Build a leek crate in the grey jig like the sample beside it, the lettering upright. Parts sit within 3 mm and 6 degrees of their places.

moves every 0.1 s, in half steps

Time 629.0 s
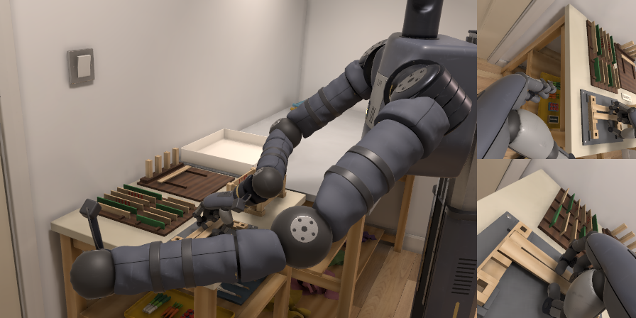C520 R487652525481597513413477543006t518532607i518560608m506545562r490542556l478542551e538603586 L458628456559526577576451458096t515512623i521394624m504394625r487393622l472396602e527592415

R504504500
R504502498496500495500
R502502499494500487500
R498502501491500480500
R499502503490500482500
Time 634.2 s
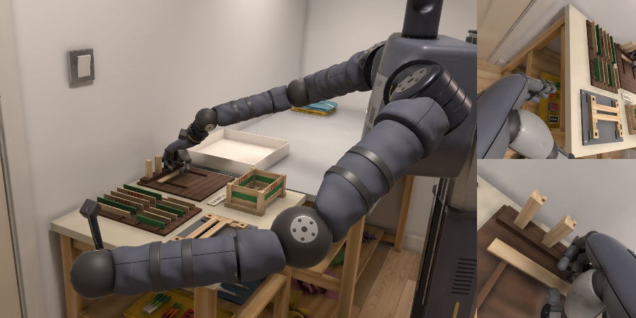C520 R455651624500600500413500549015t517526606i517568608m506543574r490540566l479539560e553581628 L458628456559526577576451458096t515512623i521394624m504394625r487393622l472396602e527592415

R500510500
hold
hold
hold
Rt501504500i501495500
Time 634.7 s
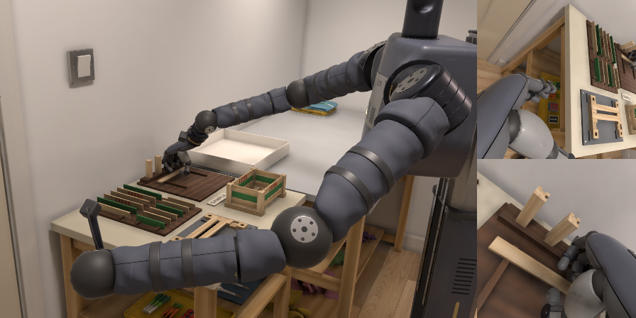C520 R455653624500600500413500549015t517526606i517568608m506543574r490540566l479539560e553582627 L458628456559526577576451458096t515512623i521394624m504394625r487393622l472396602e527592415

hold
Ri501495500
Rt500502500i500495500
R500502500t499502500i500495500
Rt500502500i501495500
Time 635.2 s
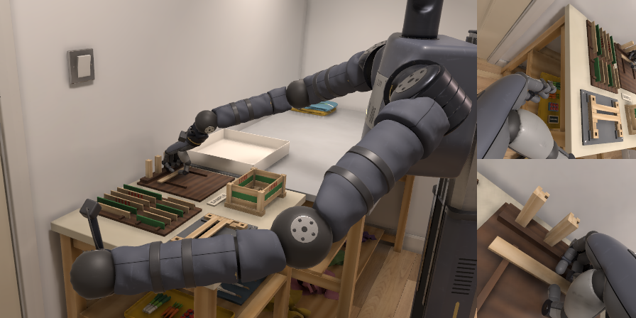C520 R455653624500600500413500549006t518531606i518561608m506543574r490540566l479539560e553582627 L458628456559526577576451458096t515512623i521394624m504394625r487393622l472396602e527592415

Rt500503500i501495500
R502500499t500501499i500498498
Rt500503498i500496497m500500497r500500497l500500498
Rl501500497
R500488500t501505498i501494498m500500497r500500497
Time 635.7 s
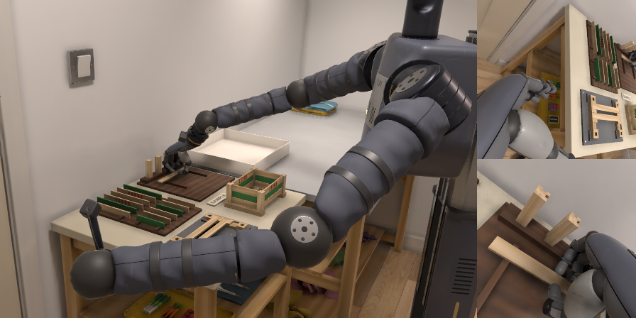C520 R455653624500600500413500549005t517531606i518560608m507543572r490540564l479539558e553582628 L458628456559526577576451458096t515512623i521394624m504394625r487393622l472396602e527592415

R500466500m500500497r500500497l501501497
R501438497t500504498m500500497r500500497
R503414492e508462523
R513424464503500501500i501494497m500500497r500500497l500500498e509468520
R531462421504500505500e511492510
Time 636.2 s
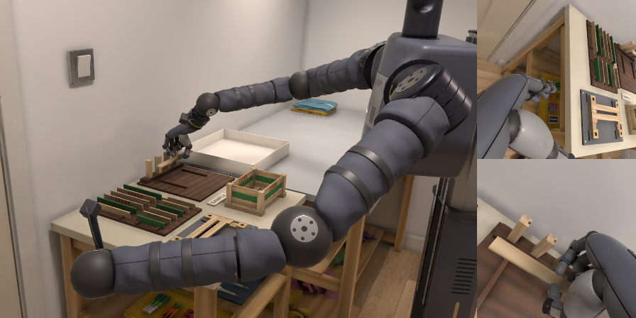C520 R456637621500600501413499549005t518531607i518560609m507544568r490540560l479540555e555575632 L458628456559526577576451458096t515512623i521394624m504394625r487393622l472396602e527592415

R543496394504500505500m500500497r500501497l500500498e509512500
R546506386504500505500
R546508386504498505500m500500497l500501498
R544510387504498505500
R545512389504500505500m500501498r499501499
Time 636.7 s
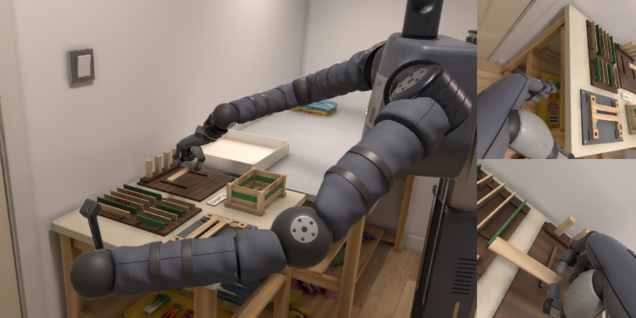C520 R468637591494600505413492548005t518531607i518560609m507544564r490541557l478541552e554581629 L458628456559526577576451458096t515512623i521394624m504394625r487393622l472396602e527592415

R544512387504500505500e472532460
R544512387506500504500e468534453
R545514389506500504500m500501500r500502499l500501499e466540443
R545516389504500505500e469542435
R543516389504500505500e468542427
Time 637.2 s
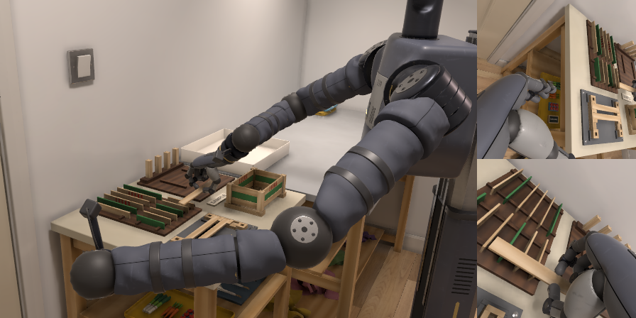C520 R480641561489599510413486548006t518531607i518560609m507545563r490543556l478542551e546591615 L458628456559526577576451458096t515512623i521394624m504394625r487393622l472396602e527592415

R545518389504500505500e471542419
R545518389506498504500e474542411
R542518392506498504500e480538408
R540520402504500505500e486534412
R533520420e492528427
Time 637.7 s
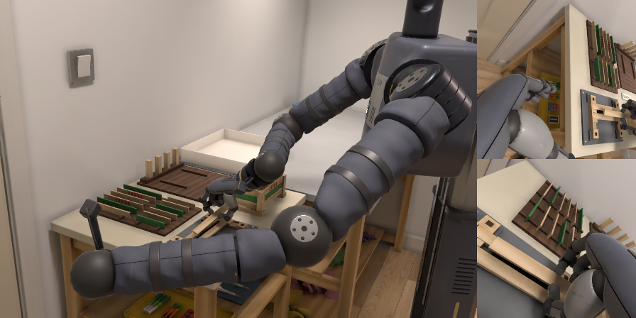C520 R491646532484598515414479547006t518531607i518560609m507545563r490543556l478542550e540602592 L458628456559526577576451458096t515512623i521394624m504394625r487393622l472396602e527592415

R524520446502500504500e499520448
R513516470
R506508489
hold
R498500501
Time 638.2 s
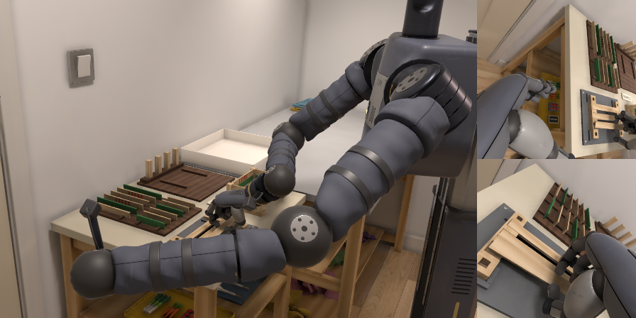C520 R495649524483597515414477547006t518531607i518560609m507545563r490543556l478542550e540605584 L458628456559526577576451458096t515512623i521394624m504394625r487393622l472396602e527592415

hold
R499504503498498501500
R500510504493494503500
R499512503490494502500
R499508498493496503500
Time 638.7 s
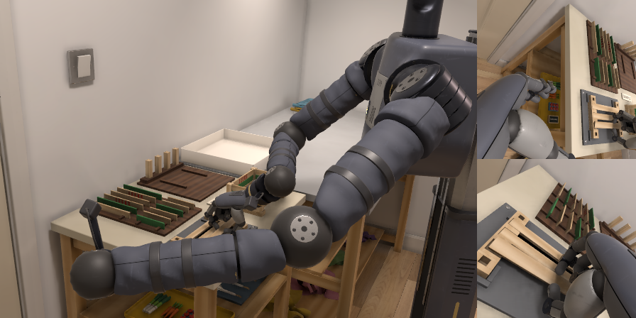C520 R494651524481598511413478545006t518531607i518560609m507545563r490543556l478542550e542605587 L458628456559526577576451458096t515512623i521394624m504394625r487393622l472396602e527592415

R498506496495498502500
R501508497493500503500
R502506499493500503500
R504502498496500500500
R504504498496500491500
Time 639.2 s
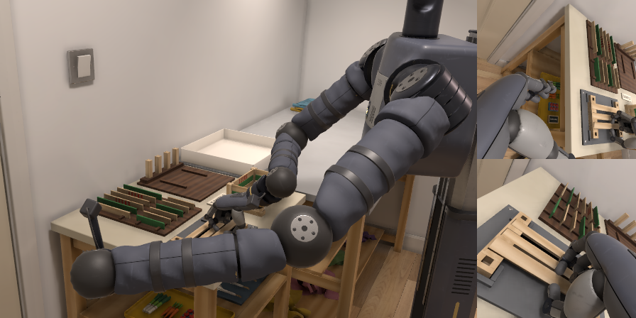C520 R495652523479598505413479545006t518531607i518560609m507545563r490543556l478542550e543606589 L459628456559526577576451458096t515512623i521394624m504394625r487393622l472396602e527592415

R500504500490500482500
R499502503489500481500
R499502503492500486500
R499502503497500493500
hold
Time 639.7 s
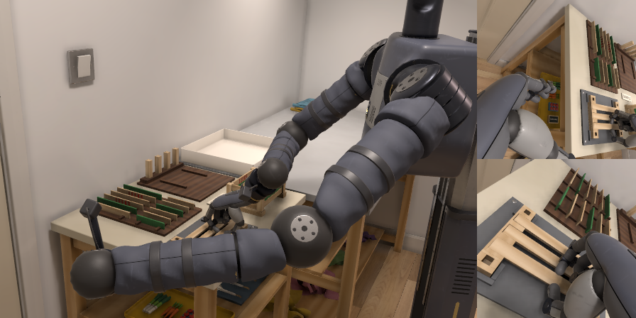C520 R495652523492600498412493546006t518531607i518560608m507545563r490543556l478542550e544606590 L458628456559526577576451458096t515512623i521394624m504394625r487393622l472396602e527592415

hold
Ri501496498
Rt500501499i500498499
R500502500t500499500i500501500
Rt500497500i500502500
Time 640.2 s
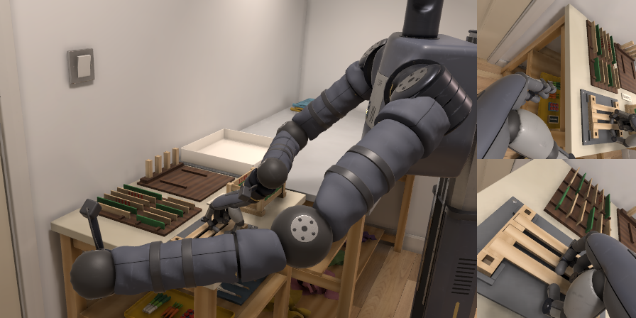C520 R495653523492600499412493546007t518531607i518560608m507545563r490543556l478542550e544606590 L458628456559526577576451458096t515512623i521394624m504394625r487393622l472396602e527592415

Rt500496500i500504500
Rt500495500i499505500
Ri498509500m500499505r500498504l500498504
Rt499498499i498509500m500498507r500499503l500499503
Ri498509501m500498507r500498507l501498506
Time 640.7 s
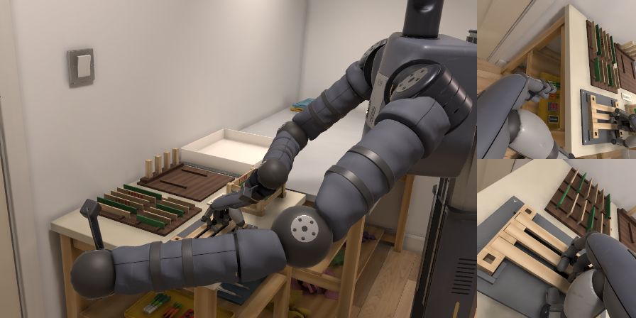C520 R495653523492600499412493546015t517525607i517568607m507544568r490542559l478540553e544606590 L459628456559526577576451458096t515512623i521394624m504394625r487393622l472396602e527592415

Ri499507502m500500506r500500504l501499503
R499500503m500500505r500500504l500500502
R501494502r500500502l500500502
R500486500i499502501r500500502
R500472500i500498500e487488501
